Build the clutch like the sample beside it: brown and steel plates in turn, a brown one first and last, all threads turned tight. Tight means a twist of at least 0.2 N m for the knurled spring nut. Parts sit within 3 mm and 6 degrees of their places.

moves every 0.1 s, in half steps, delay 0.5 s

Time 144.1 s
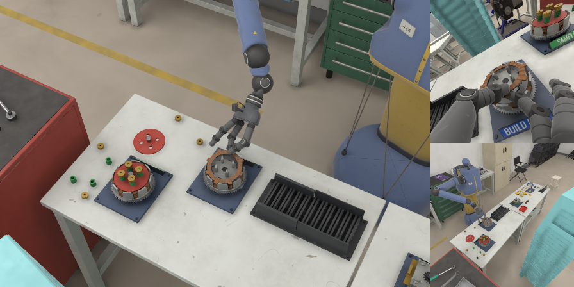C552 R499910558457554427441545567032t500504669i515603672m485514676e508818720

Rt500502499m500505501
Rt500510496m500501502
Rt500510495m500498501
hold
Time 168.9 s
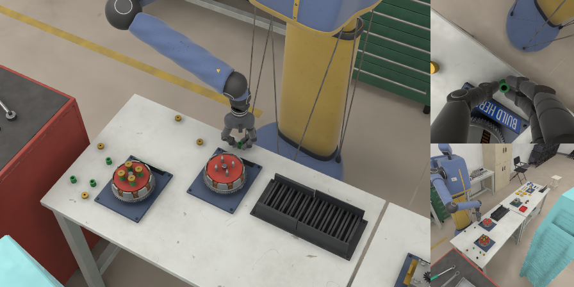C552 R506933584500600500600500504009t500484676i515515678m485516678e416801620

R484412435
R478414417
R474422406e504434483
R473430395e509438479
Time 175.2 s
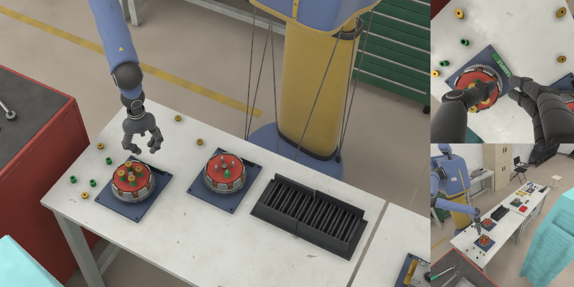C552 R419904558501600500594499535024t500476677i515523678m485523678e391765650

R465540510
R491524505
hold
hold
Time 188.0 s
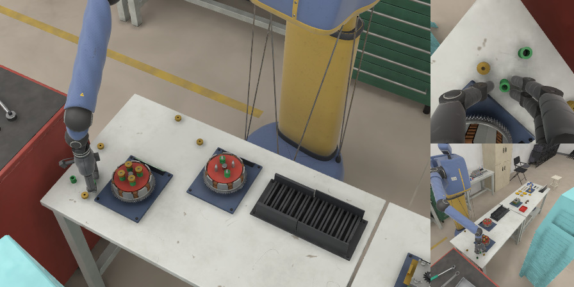C552 R373933543500600500478500598032t500472677i515526678m485526678e403785631

Rt500505500m500495500
Rt500505500i500495500m500495500
Rt500505500i500495500m500495500
Rt500505500i500495500m500495500
Rt500505500i500495500m500495500
Rt500505500i500495500m500495500
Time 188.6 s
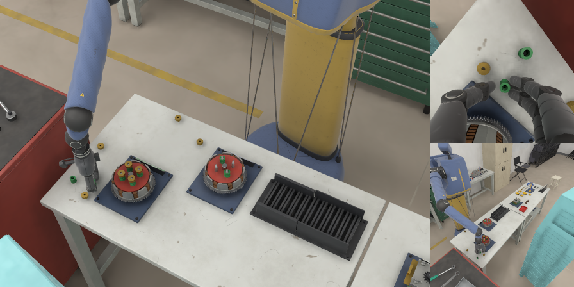C552 R373933543499600500478500598024t500476676i515523678m485523678e403785631

Rt500501500i500499500m500499500
Rt500503499i500498499m500497499
Rt500506497i500496498m500495498
Rt500508496i500494497m500494497
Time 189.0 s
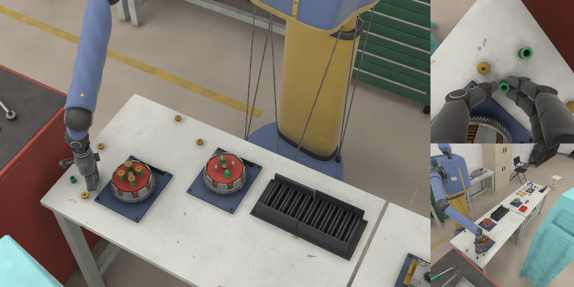C552 R373933543499600500478500598013t500482677i515518678m485517678e403785631

R503494503i500495498
R503482503t500508497i500494498m500493497
R504468501m500493498
R507452501
R514438502
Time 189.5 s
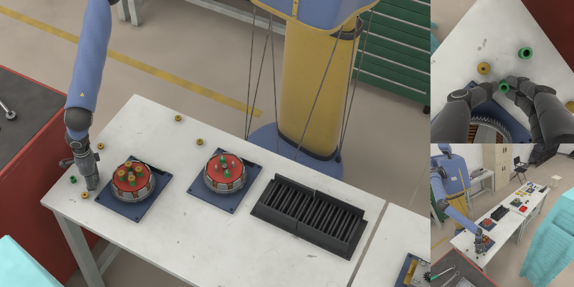C552 R373933543499600500478500598010t500483677i515516678m485516679e403785631

R533418501
R556408502
R578412503
R598426504501502498500
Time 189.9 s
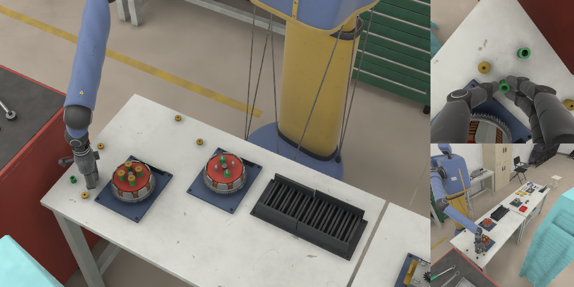C552 R373930544499600500478500598009t500484676i515516678m485516678e402783632

R611438504501504498500
R617452503501506498500
R621462504501508498500
R624470504501508498500
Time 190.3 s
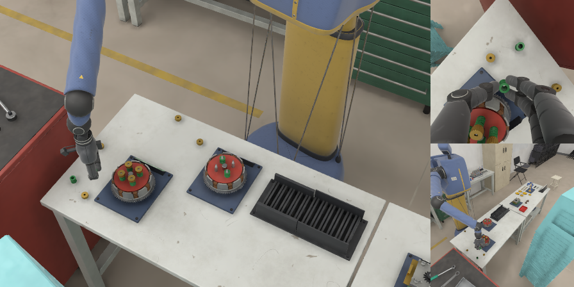C552 R379914544499600499478500598009t500484676i515516678m485515678e398771638

R625476505501506498500
R627480504501506498500
R627486504501506498500
R630490504501506498500
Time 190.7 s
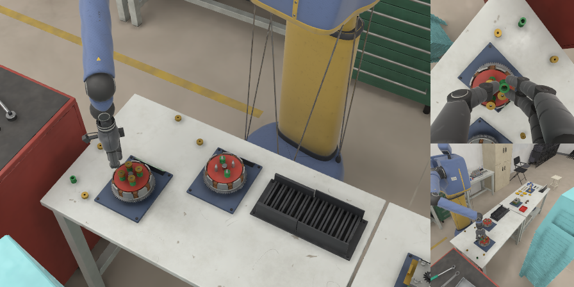C552 R402901545499600499481501598009t500484676i515516678m485515678e395762641

R627496507503508500500e531502450
R627500504501508498500e533502447
R625502503501506498500e535516448
R627504504501506498500e538526448
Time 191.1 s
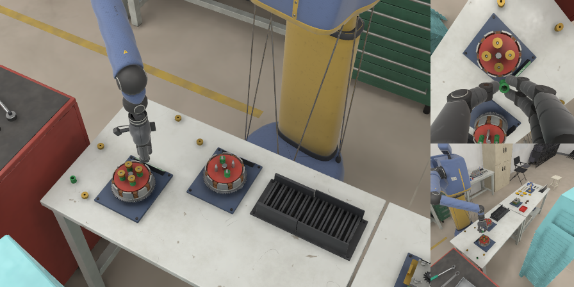C552 R428896546499600499486501599009t500484676i515516678m485515678e397761638

R625510505e542526446
R624512504500504500500
R618520505
R606522504
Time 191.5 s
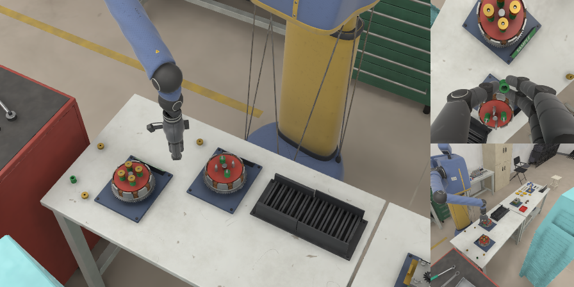C552 R455895547499600500491500600009t500484676i515516678m485515678e403761628

R578524503
R553526502
R524516502
hold
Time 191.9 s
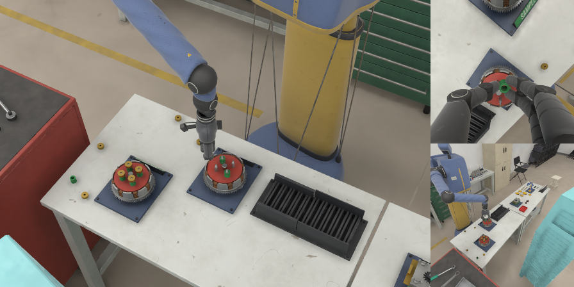C552 R482897548499600500495500600009t500484676i515516678m485515678e413766616

hold
R504498501
hold
hold
